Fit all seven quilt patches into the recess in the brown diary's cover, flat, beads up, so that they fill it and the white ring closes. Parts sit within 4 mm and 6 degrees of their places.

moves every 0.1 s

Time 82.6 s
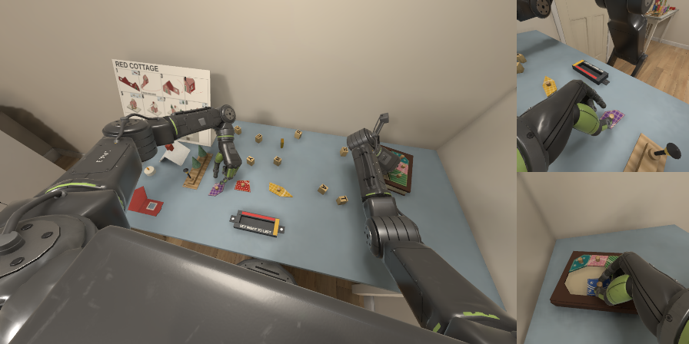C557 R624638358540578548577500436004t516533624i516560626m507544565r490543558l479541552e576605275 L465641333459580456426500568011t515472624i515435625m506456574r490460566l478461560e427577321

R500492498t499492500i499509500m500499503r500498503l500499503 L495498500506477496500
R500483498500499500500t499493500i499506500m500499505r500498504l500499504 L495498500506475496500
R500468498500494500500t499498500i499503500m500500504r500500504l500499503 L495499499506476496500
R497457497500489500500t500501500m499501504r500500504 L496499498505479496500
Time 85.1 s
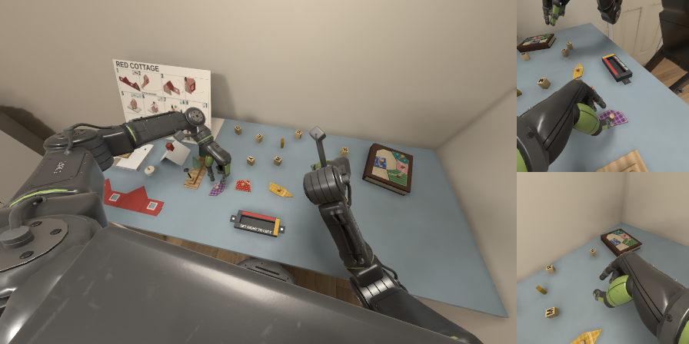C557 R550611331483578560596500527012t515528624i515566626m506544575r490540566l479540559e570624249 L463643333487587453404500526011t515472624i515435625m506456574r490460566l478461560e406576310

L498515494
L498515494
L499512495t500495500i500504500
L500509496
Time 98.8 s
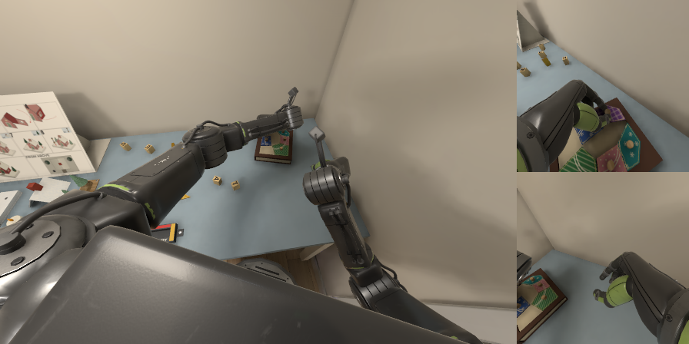C557 R549611331483578560596500527012t515528624i515566626m506544575r490540566l479540559e569624249 L510638397514588546596500470001t516465624i516442626m507455565r490457557l479459552e469582321

L499501499
L500502499
L500502499
L500502499t501495498r500500501
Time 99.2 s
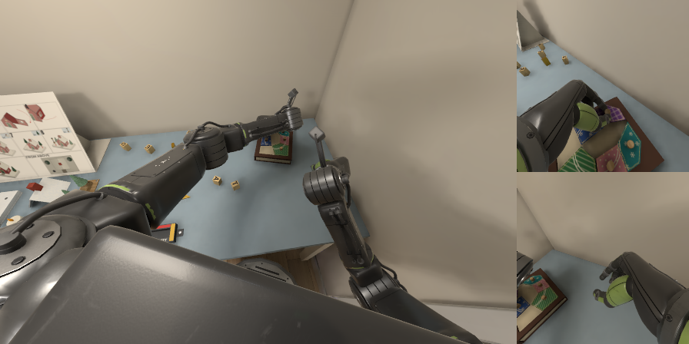C557 R549611331483578560596500527012t515528624i515566626m506544575r490540566l479540559e569624249 L510639398514588546596500470001t516465624i516442626m507455565r490457557l479459552e470582320

L499502498
L499501498
L499500499
hold
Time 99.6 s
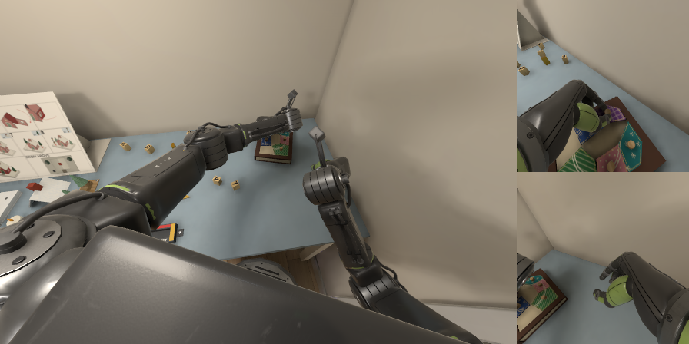C557 R549611331483578560596500527012t515528624i515566626m506544575r490540566l479540559e569624249 L509640397514588546596500470001t516465624i516442626m507455565r490458558l479459552e470583320

hold
Li500504499
L500498498t500498499i500502499
Lt500501500i500499500
L500497499t500503500i500498500
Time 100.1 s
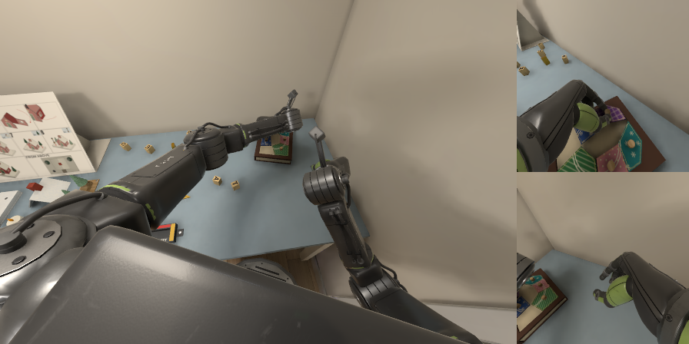C557 R549611331483578560596500527012t515528624i515566626m506544575r490540566l479540559e569624249 L510640397514588546596500470002t516465624i516442626m507455565r490458558l479459552e470583320

L499492499t500505500i500496500
L500486498t500506500i499493500m500500502r500500502l500501502
L501484490t499504501i499494500m499499504
L502486481499501499500m499501506r500503504l500501505
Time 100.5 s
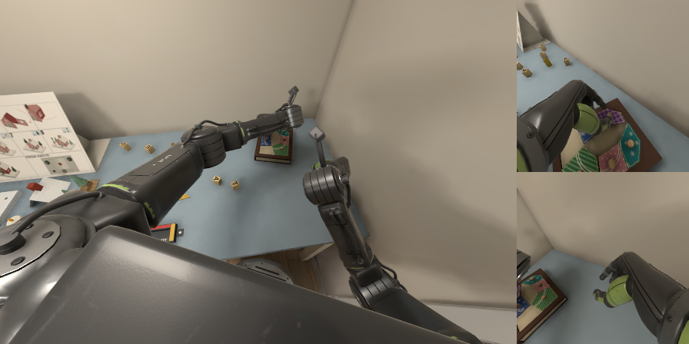C557 R549611331483578560596500527012t515528624i515566626m506544575r490540566l479540559e569624249 L510636396514588546596500470011t516471624i515435626m507455567r490458560l478460554e467582321

L503495476490503497500i500499500r500502504
L503504474481506493500m500500502r500500503l500501504e486499504
L504509471475509490500m500500502r500500502l501501502
L503511468473510487500m500500502r500500502l501500502
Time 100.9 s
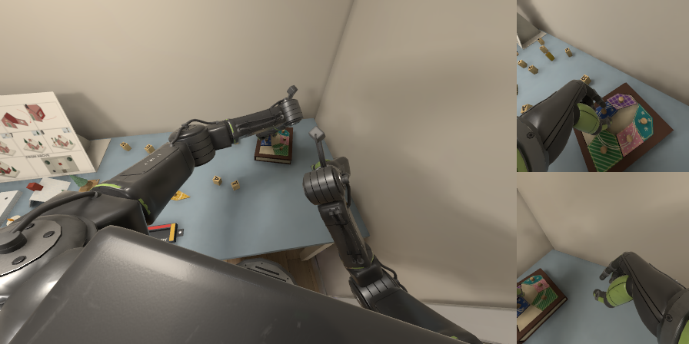C557 R549611331483578560596500527012t515528624i515566626m506544575r490540566l479540559e569624249 L512637384526594523592483465012t515472625i515434626m506456571r490459564l478461558e460583322

L502512463473511485500m500500502
L501509460475511483500m500500502r500500502
L499502459477511480500
L495494459479511478500e462513491
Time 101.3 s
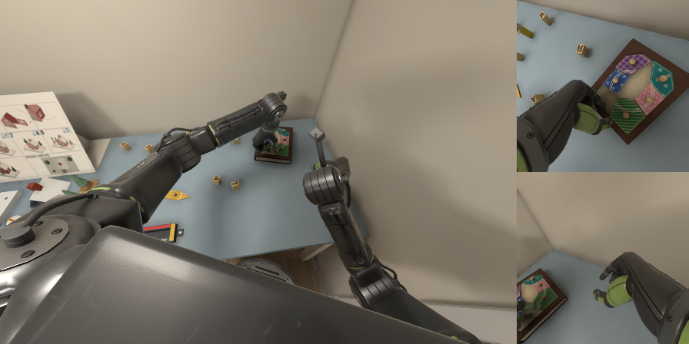C557 R549611331483578560596500527012t515528624i515566626m506544575r490540566l479540559e569624249 L514640366550585484577448464011t515472625i515434626m506456574r490460566l479461560e448589320

L488484461483511475500
L481476465487509473500
L468472469492507471500
L457473474497506471500
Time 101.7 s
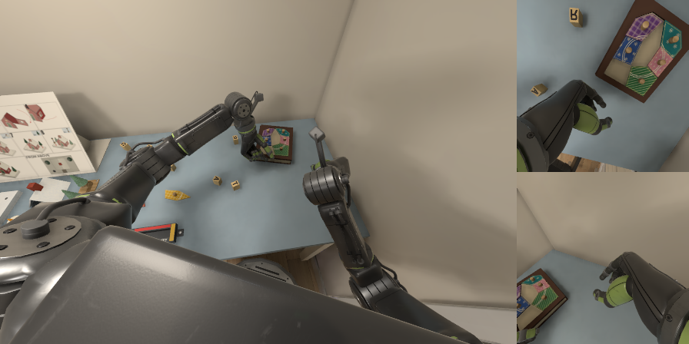C557 R549611331483578560596500527012t515528624i515566626m506544575r490540566l479540559e569624249 L507630350574555462546417469011t515472625i515434626m506456574r490460566l479461560e426594311

L447480479503504474500
L442489483507501478500
L439498486511499483500
L440505489513499487500
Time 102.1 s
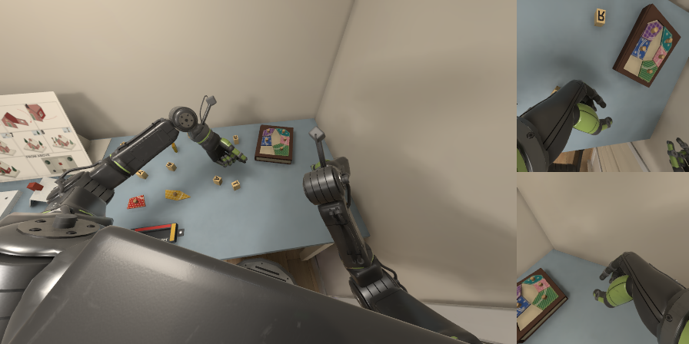C557 R550611331483578560596500527012t515528624i515566626m506544575r490540566l479540559e570624249 L484624343588532465516410459011t515472625i515434626m506456574r490460566l479461560e398593290

L444510490513499492500
L448512490513498495500e461462462
L454512490512498497500e468459469
L460511490511499499500
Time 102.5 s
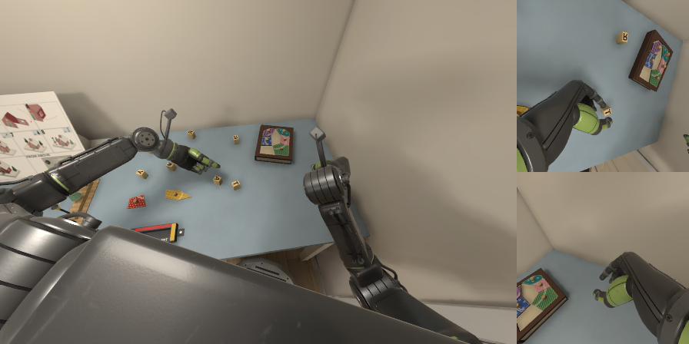C556 R550611332483578560596500527012t515528624i515566626m506544575r490540566l479540559e570624250 L461628339591531473511419442011t515472625i515434626m506456574r490460566l479461560e381578273

L464511491511499500500
L463511490511499501500e492498468
L457513488512499503500e498519455
L450513486514499505500e502524449
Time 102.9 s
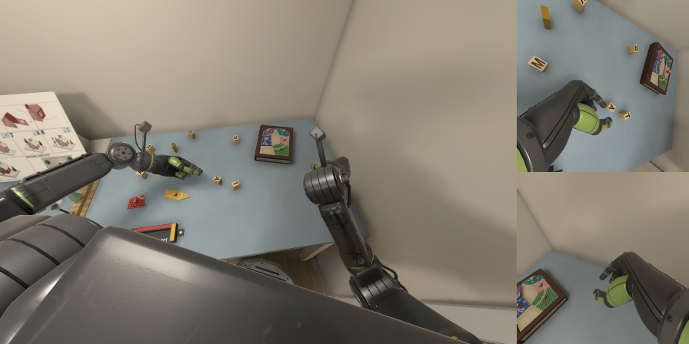C556 R550611332483578560596500527012t515528624i515566626m506544575r490540566l479540559e570624249 L445634335591537480513430429011t515472625i515434626m506456574r490460566l479461560e377576259

L445512484516500507500e504519449
L443510482517501508500
L443506481518501511500
L443500480518502513500
